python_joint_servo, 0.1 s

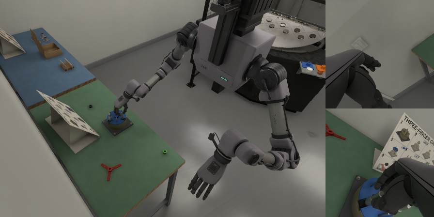R joints -23 30 98 12 -38 27, 356 -456 136, 2 -1 -100, 98 -22 2, 18, tips 15 30 125, 22 63 125, 5 64 125, -11 40 66, -27 37 60. L joints 9 40 127 -145 92 -157, 440 270 409, 0 0 -100, -100 0 0, 96, tips 15 12 123, 26 -105 124, 5 -106 125, -16 -106 122, -40 -102 103. Torso joints 737. Base. Camera 825 395 1193, -49 -48 -72, -74 68 5
right.servo_j([-0.410, 0.524, 1.716, 0.203, -0.668, 0.468])
right.gripper.move(0.018)
right.move_thumb(0.015, 0.030, 0.125)
right.move_index(0.022, 0.063, 0.125)
right.move_middle(0.005, 0.064, 0.125)
right.move_ring(-0.011, 0.040, 0.066)
right.move_little(-0.027, 0.037, 0.060)
left.servo_j([0.164, 0.705, 2.208, -2.527, 1.600, -2.745])
left.gripper.move(0.096)
left.move_thumb(0.015, 0.012, 0.123)
left.move_index(0.026, -0.105, 0.124)
left.move_middle(0.005, -0.106, 0.125)
left.move_ring(-0.016, -0.106, 0.122)
left.move_little(-0.040, -0.102, 0.103)
torso.move(0.737)
base.move(0.000, 0.000, 0.000)

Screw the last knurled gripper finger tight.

right.servo_j([-0.417, 0.669, 1.715, 0.721, -0.603, -0.123])
right.move_thumb(0.015, 0.031, 0.125)
left.servo_j([0.164, 0.704, 2.208, -2.529, 1.601, -2.746])
